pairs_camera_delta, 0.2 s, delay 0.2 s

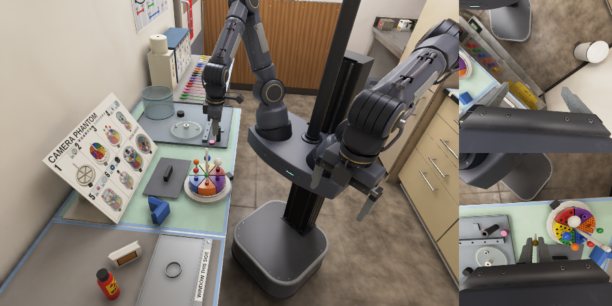R -54 -89 1019, -4 77 64, -6 63 -77, 11. L 245 103 600, -4 77 63, 64 50 -58, 110. Base. Camera 758, 4 -77 -63

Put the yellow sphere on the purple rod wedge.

R: position x=+12 y=+58 z=-97 rotation rx=+0.0 ry=-5.6 rz=-4.6 grip=-11 | L: position x=+0 y=+0 z=+0 | base forward=+0 left=+0 turn_left=+0.0
